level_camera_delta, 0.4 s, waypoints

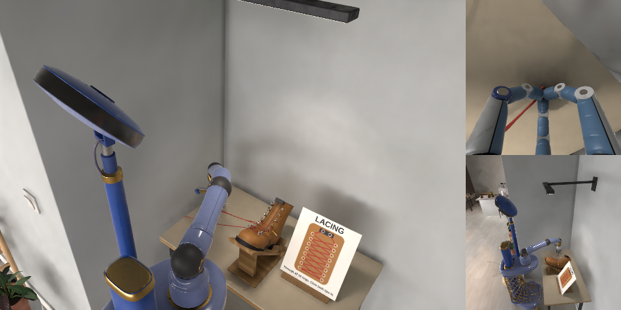R -60 1359 1448, 0 100 -1, 50 1 86, 1, tips 0 -8 134, 7 5 134, -8 4 134. Base. Camera 2174, 1 57 82, 100 -2 0

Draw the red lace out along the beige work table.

R495501504500500500499t500506496i493495495m507497495 B500500500
